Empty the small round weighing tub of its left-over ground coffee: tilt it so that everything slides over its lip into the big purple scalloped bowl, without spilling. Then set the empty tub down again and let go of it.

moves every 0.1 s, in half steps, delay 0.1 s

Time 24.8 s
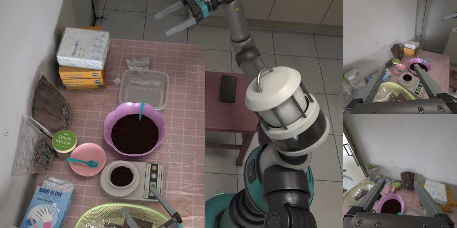C558 R506719466413528459463518591080e586761474 L495743335446531578581497558080e560780269

hold
R495514484504496500500
R489538458513492499497
R483558436521486497500
R480570422524484498495
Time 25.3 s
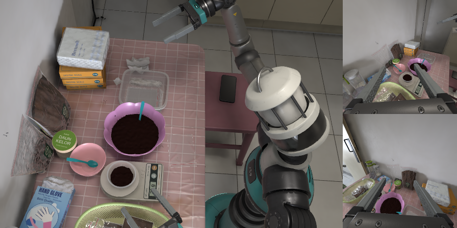C558 R504726459416533457458511590077e586765472 L495743335446531578581496558080e560780269

R479574417526482497500
R480576414527482496494
R481576416529482497500
R481578416529480497493
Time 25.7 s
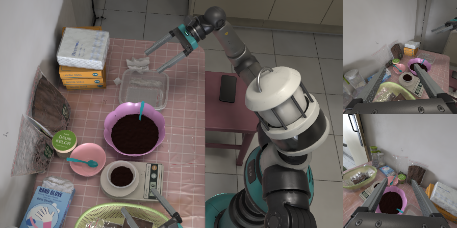C558 R500742441422543455447494585067e587770470 L495743335446531578581497558080e560780269

R484578417527480496500
R485578419527480496491
R485580419529480497500
R485578419529482497490e477494500
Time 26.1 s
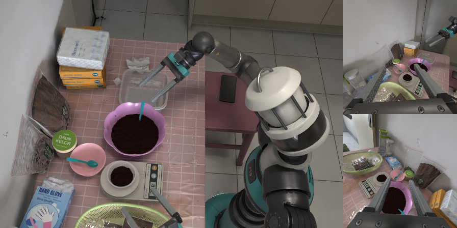C558 R496761420431557454434477571047e585769470 L495743335446531578581497558080e560780269

R486580420529482497500e463496496
R487578422529480497490e452504489
R488580424530480496500e442516476
R491580424530480496494e437526463
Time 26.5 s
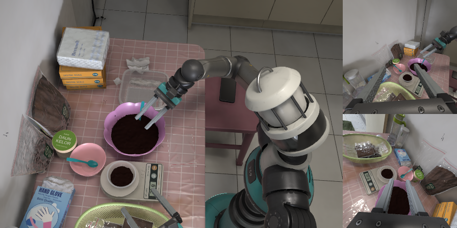C558 R493778403439568459424465554028e575771467 L495742335446531578581497558080e560780269

R496582426532478495500e439532455
R498582429532478495500
R503580433532480495500
R508576442530480496500
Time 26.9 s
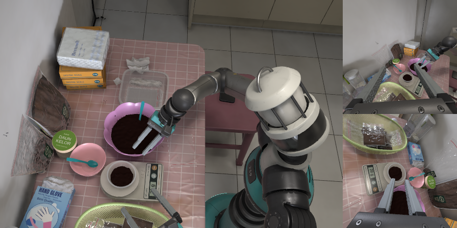C558 R493794390447578466416458535027e563777457 L495743335446531578581497558080e560780269

R512566454529480497500
R518552467524484498500
R515534482515490498500
hold
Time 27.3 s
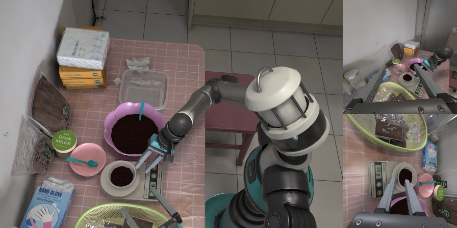C558 R496805382452584474413455517027e559781450 L495743335446531578581497558080e560780269

R502504499502498499500
hold
hold
R490514499
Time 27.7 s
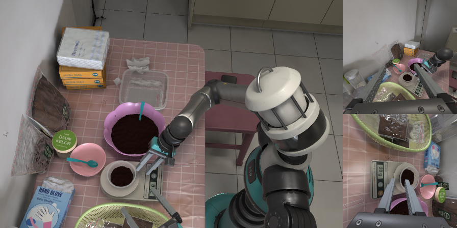C558 R496805382452584475412455516027e559781450 L495743335446531578581497558080e560780269

R473538497
R466552494
R470550492500502500497
R475542489500500500496
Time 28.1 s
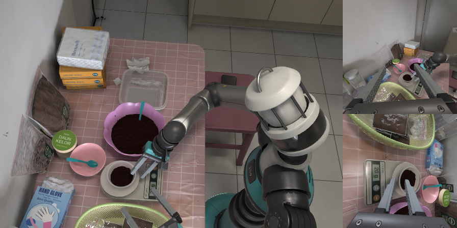C558 R490815381452584475412455516024e559783447 L495743335446531578581496558080e560780269

R480534489500500500497
R487522494
R496510498498500501497
hold
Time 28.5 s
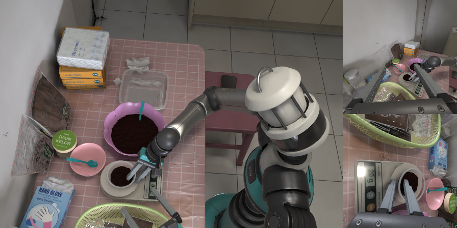C558 R487820379452584475412455516018e558785445 L495743335446531578581497558080e560780269

R500500500501500502497
hold
R500500500500500500497
hold
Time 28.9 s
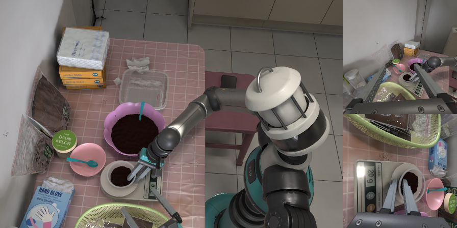C558 R487820379452584475412455516012e559785445 L495743335446531578581497558080e560780269

R500500500500500500497
R500500500
R500500500500500500497
hold
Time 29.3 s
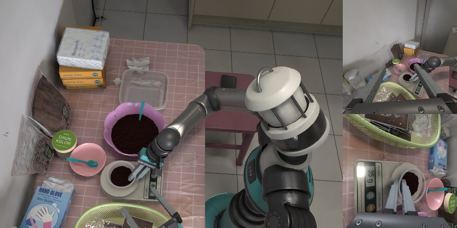C558 R487820379452584475412455516007e559785445 L495743335446531578581497558080e560780269

hold
hold
hold
R500470500
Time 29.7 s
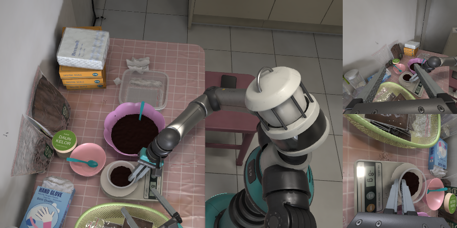C558 R488820379452584475412455516007e559785445 L495743335446531578581497558080e560780269

R501438502499502498500
R504418507499504494500
R515414517495508487500
R530432540491512477500e490476519
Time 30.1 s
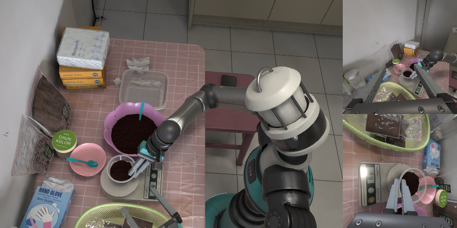C558 R489804381455586474411459520007e553780446 L495743335446531578581497558080e560780269

R545458566488516472500
R554474584486518471500
R555480591486518471500
R554482589485518470500
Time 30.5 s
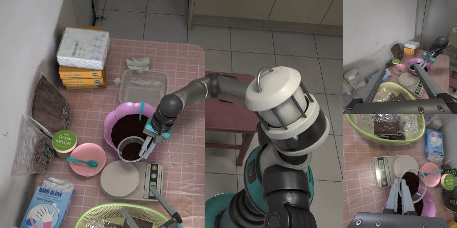C558 R499797397470591470408480534007e560775457 L495743335446531578581497558080e560780269

R547482581483518471500
R530484559483516475500e533482529
R513488534486512480500
R503494512492506486500
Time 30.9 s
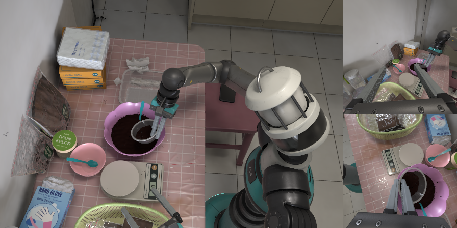C558 R506793411484591461411504546007e568770464 L495743335446531578581496558080e560780269

hold
hold
hold
hold
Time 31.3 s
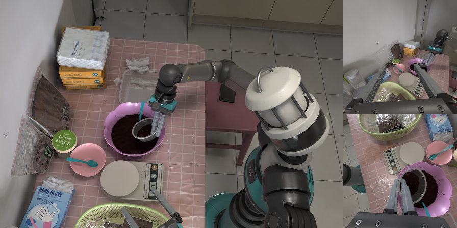C558 R506793411485591461412505546007e567770464 L495743335446531578581497558080e560780269

hold
hold
R495494499493506492500e493490504
R489490497485514483500e487482505
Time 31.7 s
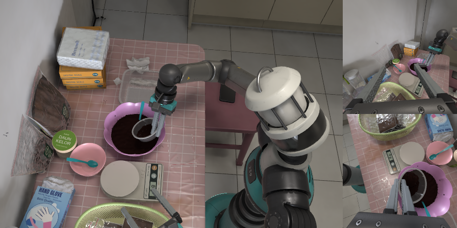C558 R505792411487590458413510549007e566769464 L495743335446531578581497558080e560780269

R484488500480518477500
R482486501477518476500
R480486502475516477500
R480488502475516477500
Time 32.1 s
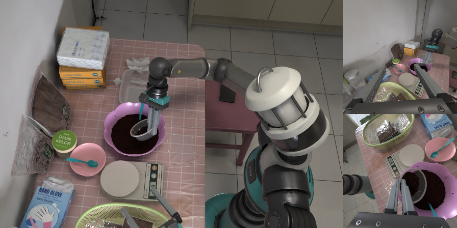C558 R502790411495584446422531555007e563768463 L495743335446531578581497558080e560780269

R480490505475516477500
R481490507475516477500e488494495
R480490509474518478500e492488502
R478492510474518478500e493494500
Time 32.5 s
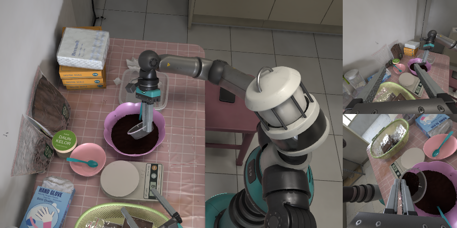C558 R498788412501573431436554555007e560767462 L495742335446531578581497558080e560780269

R479494512472518479500
R481496511473518481500
R483496515474518483500
R483496515475518485500
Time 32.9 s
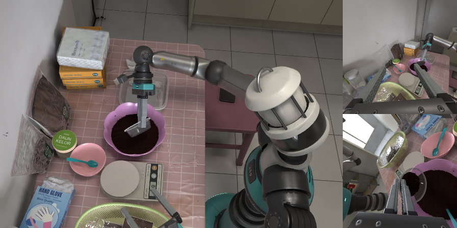C558 R494787415501557418453573550007e559768461 L495743335446531578581497558080e560780269

R484496516474516487500
R486496515474516487500
R487496517474516487500
R488496519475516489500
